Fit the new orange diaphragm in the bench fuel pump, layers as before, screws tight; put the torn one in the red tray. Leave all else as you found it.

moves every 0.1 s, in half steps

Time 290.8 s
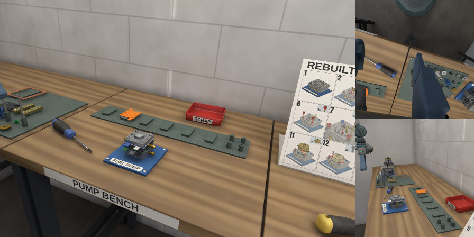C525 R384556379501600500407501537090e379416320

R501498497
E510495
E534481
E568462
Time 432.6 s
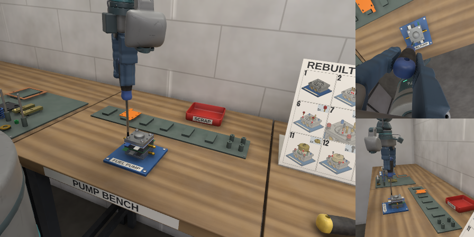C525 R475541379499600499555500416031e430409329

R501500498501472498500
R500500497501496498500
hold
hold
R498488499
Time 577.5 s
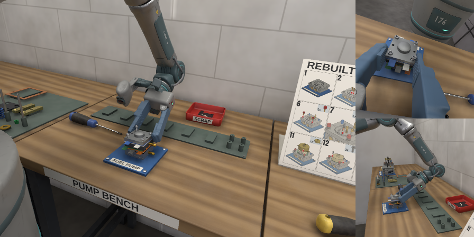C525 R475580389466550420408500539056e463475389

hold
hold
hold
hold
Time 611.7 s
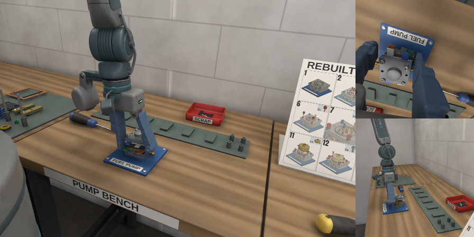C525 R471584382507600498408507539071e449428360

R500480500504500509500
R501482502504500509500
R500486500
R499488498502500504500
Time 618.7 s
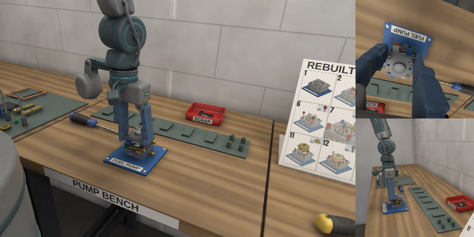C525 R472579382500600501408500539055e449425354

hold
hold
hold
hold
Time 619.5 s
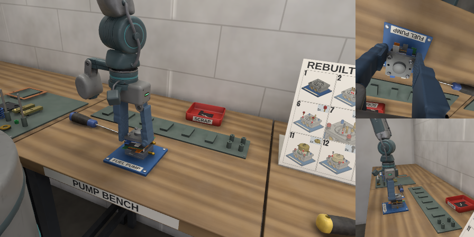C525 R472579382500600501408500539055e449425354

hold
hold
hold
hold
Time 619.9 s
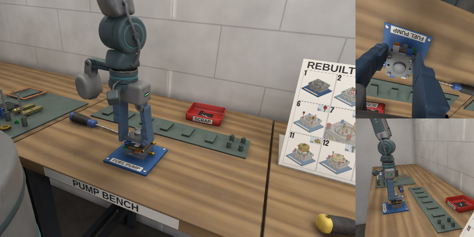C525 R472579382500600500408500539055e449425354

hold
hold
hold
hold
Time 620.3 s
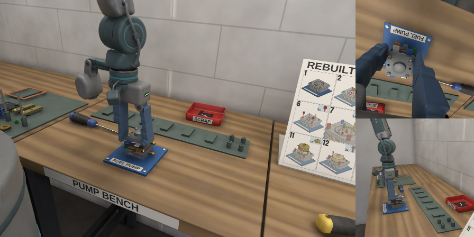C525 R472579382500600500408500539055e449425354

hold
hold
hold
hold
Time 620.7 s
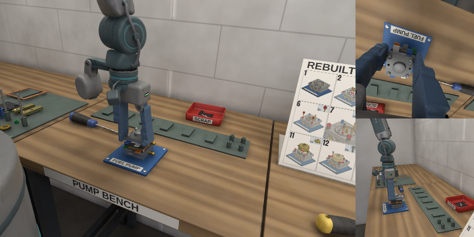C525 R472579382500600500408500539055e449425354

hold
hold
hold
hold
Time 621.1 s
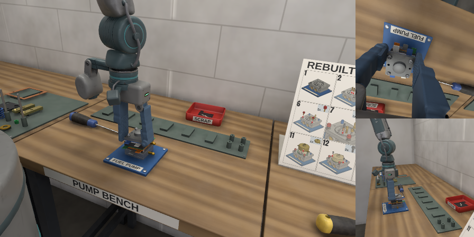C525 R472579382500600500408500539055e449425354

hold
hold
hold
hold
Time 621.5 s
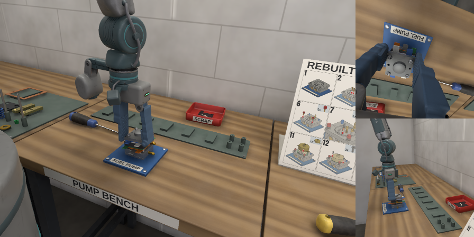C525 R472579382500600500408500539055e449425354

hold
hold
hold
hold
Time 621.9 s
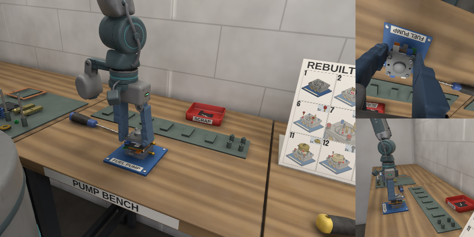C525 R472579382500600501408500539055e449425354

hold
hold
hold
hold
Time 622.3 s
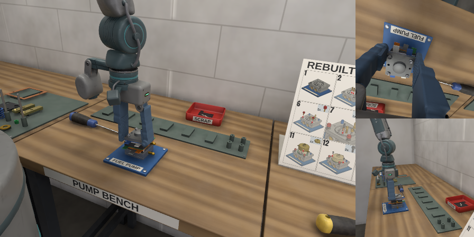C525 R472579382500600501408500539055e449425354

hold
hold
hold
R499496498
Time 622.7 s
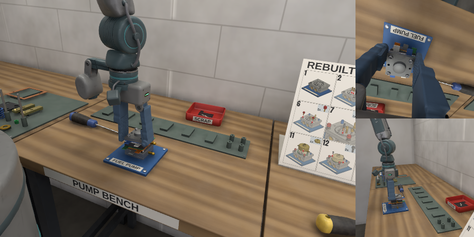C525 R472579382500600500408500539055e449425354

hold
hold
hold
hold
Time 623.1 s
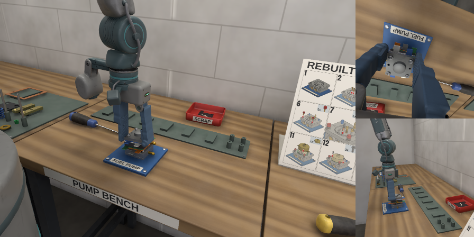C525 R472579382500600500408499539055e450425354

hold
hold
hold
hold
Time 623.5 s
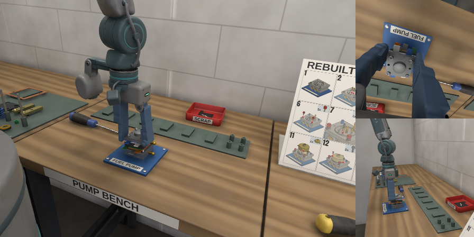C525 R472579382500600500408499539055e450425354

hold
hold
hold
hold
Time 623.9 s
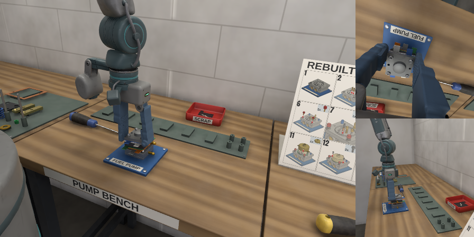C525 R472579382500600500408499539055e450425354

hold
hold
hold
hold
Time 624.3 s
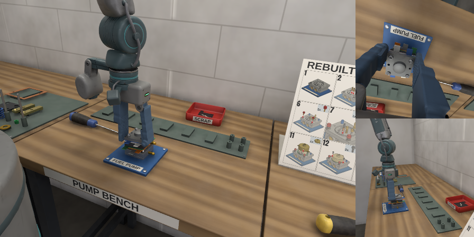C525 R472579382500600500408500539055e449425354

hold
hold
hold
hold
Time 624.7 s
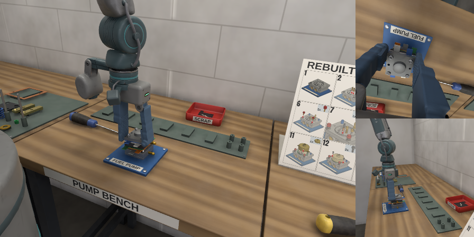C525 R472579382500600500408500540055e449425354

hold
hold
hold
hold
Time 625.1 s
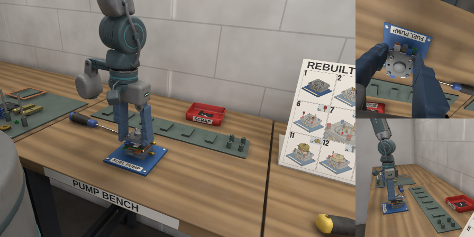C525 R472579382500600500408500540055e450425354

hold
hold
hold
hold
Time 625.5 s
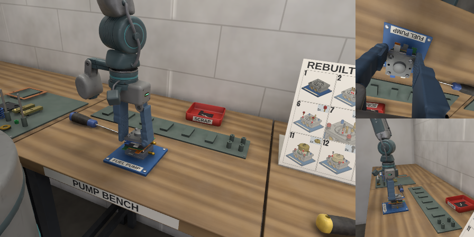C525 R472579382500600500408500540055e450425354

hold
hold
hold
hold
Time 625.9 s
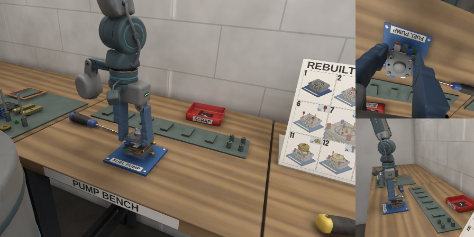C525 R472579382500600500408500540055e449425354

hold
hold
hold
hold
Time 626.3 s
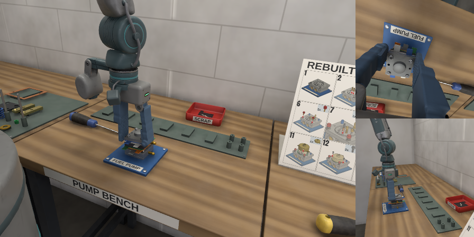C525 R472579382500600500408500540055e449425354

R499496498500500500490
hold
hold
hold
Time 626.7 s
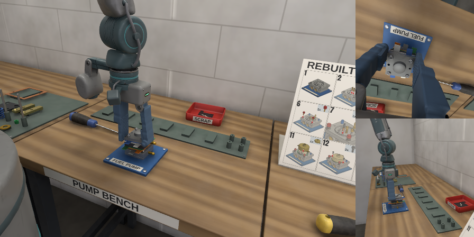C525 R472579382499600500408499540055e450425354

hold
hold
hold
hold
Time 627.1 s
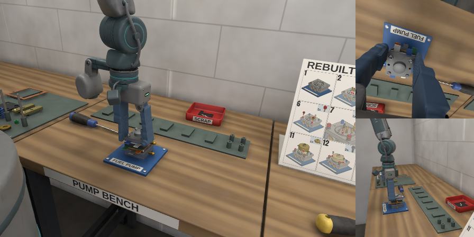C525 R472579382499600500408499539055e450425354

hold
hold
hold
hold
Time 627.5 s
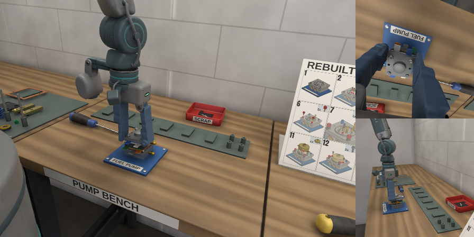C525 R472579382499600500408499540055e450425354

hold
hold
hold
hold
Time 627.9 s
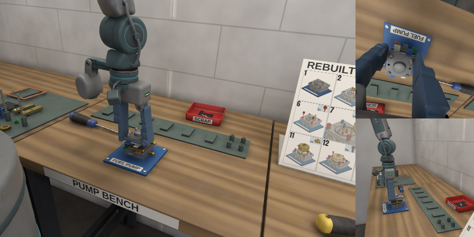C525 R472579382499600500408499539055e450425354

hold
hold
hold
hold
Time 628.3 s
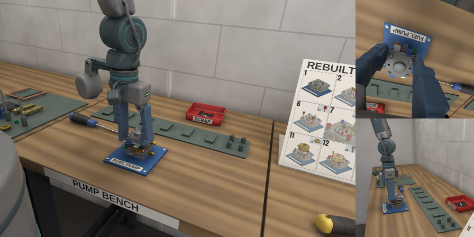C525 R472579382499600500408499540055e450425354

hold
hold
hold
hold
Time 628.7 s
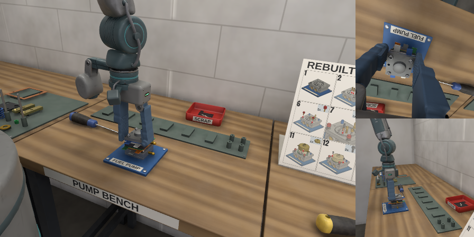C525 R472579382499600500408499539055e450425354

hold
hold
hold
hold
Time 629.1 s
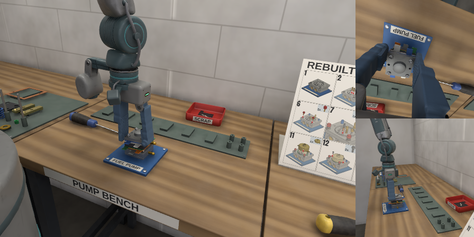C525 R472579382499600500408499539055e450425354

hold
hold
hold
hold
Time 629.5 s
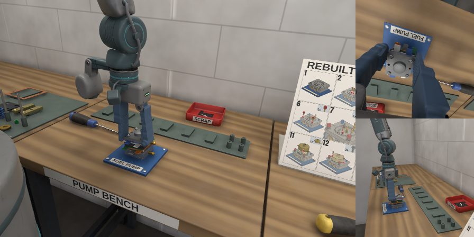C525 R472579382499600500408499539055e450425354

hold
hold
hold
hold
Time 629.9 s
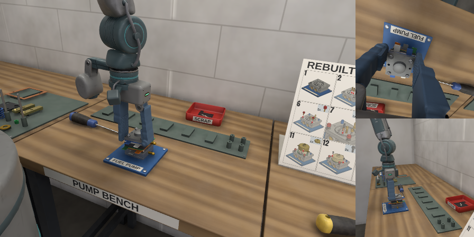C525 R472579382499600500408499539055e450425354

hold
hold
hold
hold
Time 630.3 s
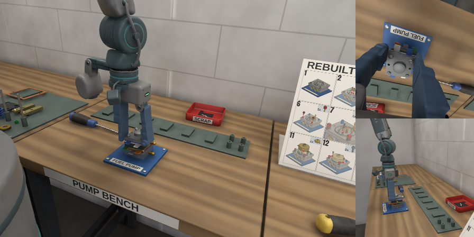C525 R472579382499600500408499539055e450425354

hold
hold
hold
hold
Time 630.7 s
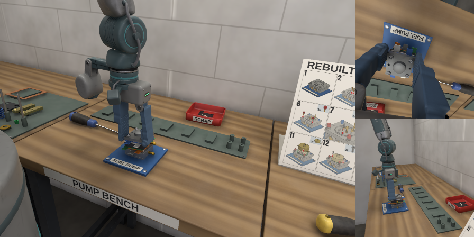C525 R472579382499600500408499539055e450425354

hold
hold
hold
hold
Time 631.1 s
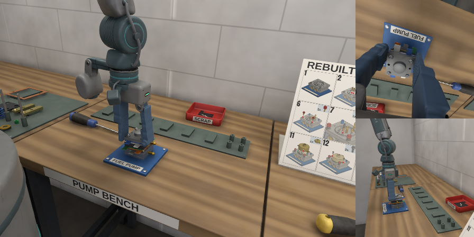C525 R472579382499600500408499539055e450425354

hold
hold
hold
hold
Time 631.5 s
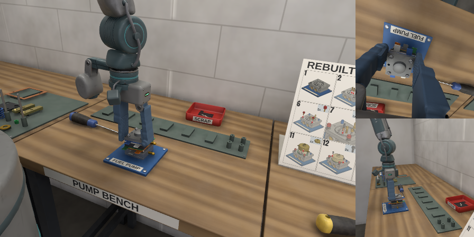C525 R472579382499600500408499539055e450425354

hold
hold
hold
hold
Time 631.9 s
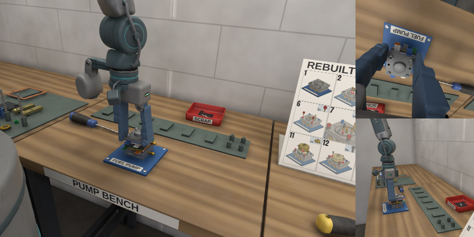C525 R472579382499600500408499539055e450425354

hold
hold
hold
hold
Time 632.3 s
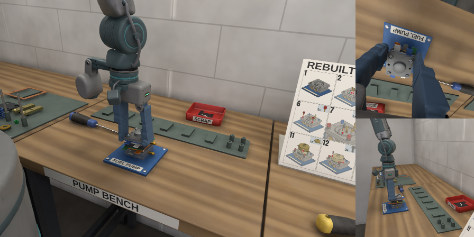C525 R472579382499600500408499539055e450425354

hold
hold
hold
hold
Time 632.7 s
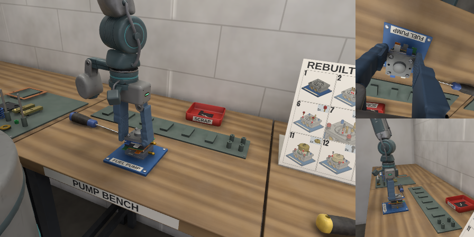C525 R472579382499600500408499540055e450425354

hold
hold
hold
hold
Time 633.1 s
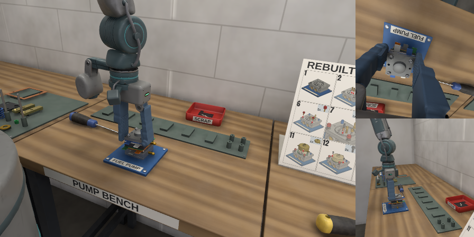C525 R472579382499600500408499539055e450425354

hold
hold
hold
hold
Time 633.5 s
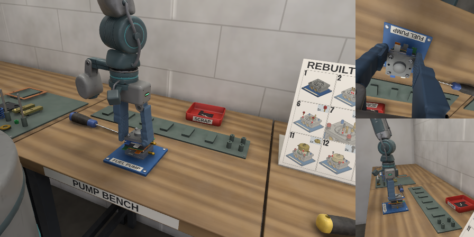C525 R472579382499600500408499539055e450425354

hold
hold
hold
hold
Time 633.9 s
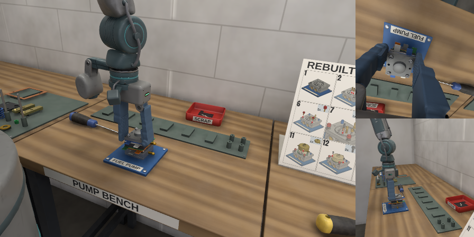C525 R472579382499600500408499539055e450425354

hold
hold
hold
hold
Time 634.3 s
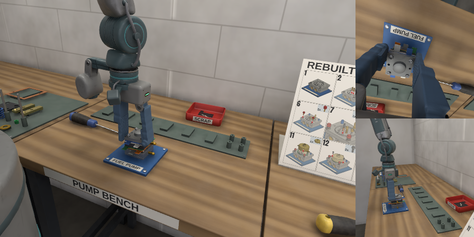C525 R472579382499600500408499539055e450425354

hold
hold
hold
hold
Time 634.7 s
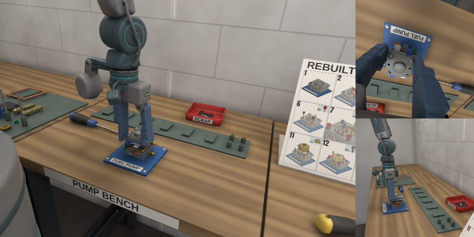C525 R472579382499600500408499539055e450425354

hold
hold
hold
hold
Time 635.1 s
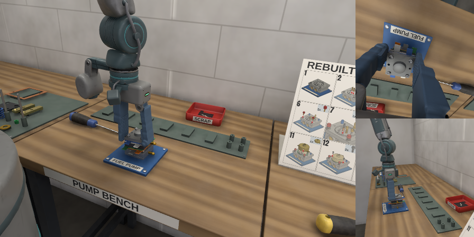C525 R472579382499600500408499540055e450425354

hold
hold
hold
hold
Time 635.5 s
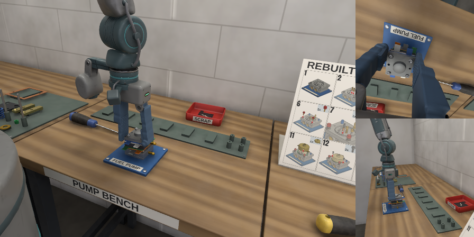C525 R472579382499600500408499539055e450425354

hold
hold
hold
hold
